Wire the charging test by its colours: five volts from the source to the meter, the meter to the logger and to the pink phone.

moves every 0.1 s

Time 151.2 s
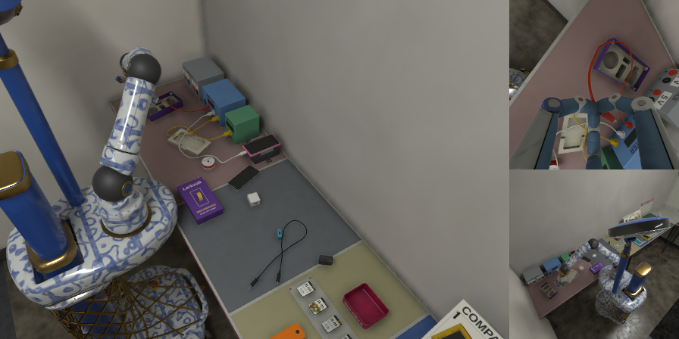C547 R389751590498594533573479565000t500498631i508507631m492504631e422657503

R506493505502490497500t500517486i478485478m521488480e509503499
R503497503501495499500t500513489i482487483m517490484
Rt500513490i483488485m516491486
Ri483488484
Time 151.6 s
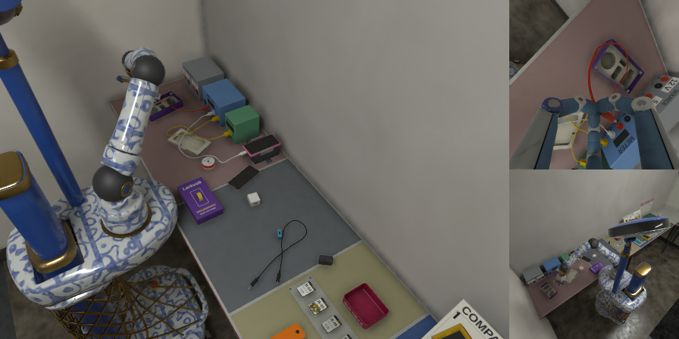C547 R390749591498594534567476570000t500498631i508507632m492504631e424658503

hold
hold
hold
B500504500
B500512500
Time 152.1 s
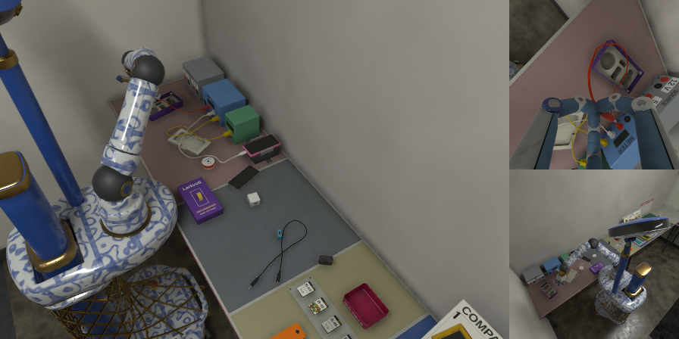C547 R390749592498594534567476570000t500498631i508507632m492504631e424658503

B500522499
B500529499
B500535499
B500539499
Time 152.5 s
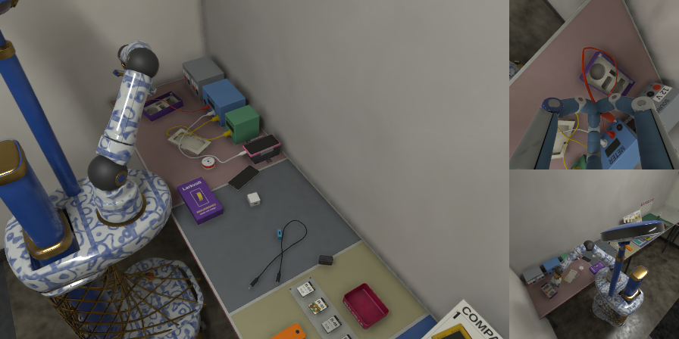C547 R383749604498594534568476570000t500498631i508507632m492504631e418658514

B500542499
B500542499
R500499499 B500541499
B500537499
